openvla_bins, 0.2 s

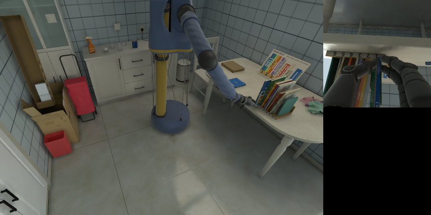R 840 -30 1547, 81 16 56, -37 -60 71, 6, tips 0 -10 177, 15 18 178, -15 19 178. Base. Camera 1754, 1 -77 -64

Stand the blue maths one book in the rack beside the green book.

142 125 132 128 128 128 0 128 139 122 128 121 125 128 122 125 128 128 128
